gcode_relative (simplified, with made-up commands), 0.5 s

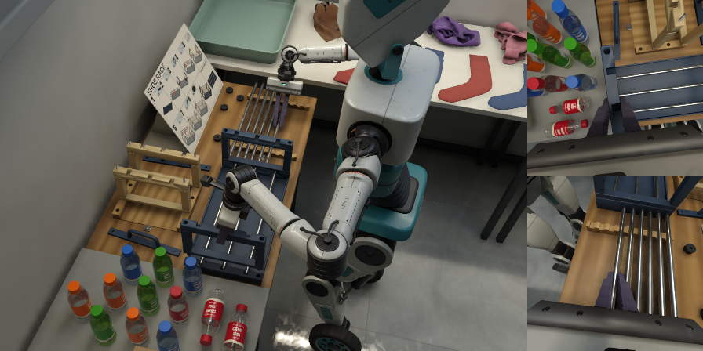R 422 -244 747, -8 52 -85, 99 16 0, 12. L 355 411 907, 20 3 -98, 16 -99 0, 24. Base. Camera -28 1222 2174, 21 -63 -75, -93 -37 4

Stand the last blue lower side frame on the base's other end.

T1 G91 G1 X0.0 Y0.0 Z0.0 A0.0 B0.0 C0.0 S0.0
T2 G91 G1 X-1.0 Y9.3 Z-9.0 A0.0 B0.0 C0.0 S0.0
